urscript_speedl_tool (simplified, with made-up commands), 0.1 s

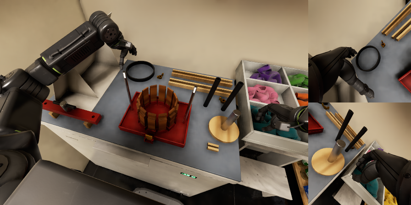R 366 416 231, -1 100 0, 13 0 99, 26, tips 13 20 105, 19 59 105, 5 59 105, -8 34 56, -18 32 50. L -114 382 526, -3 100 -5, -36 -6 -93, 81, tips 12 22 96, 17 -100 97, 4 -101 97, -10 -103 94, -24 -99 77. Base. Head 17 52. Camera 546, 0 79 61, 100 0 0

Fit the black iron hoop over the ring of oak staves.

right: speedl(in_tool([0.000, 0.000, 0.000, 0.00, 0.00, 0.00]), a=5)
right: rq_move(171)
right: set_thumb([0.000, 0.000, 0.000])
right: set_index([0.000, 0.000, 0.000])
right: set_middle([0.000, 0.000, 0.000])
right: set_ring([0.000, 0.000, 0.000])
right: set_little([0.000, 0.000, 0.000])
left: speedl(in_tool([0.029, -0.184, 0.063, 0.02, 0.04, -0.08]), a=5)
left: rq_move(0)
left: set_thumb([0.000, 0.000, 0.000])
left: set_index([0.000, 0.000, 0.000])
left: set_middle([0.000, 0.000, 0.000])
left: set_ring([0.000, 0.000, 0.000])
left: set_little([0.000, 0.000, 0.000])
set_base([0.000, 0.000, 0.00])
set_head([0.00, 0.00])
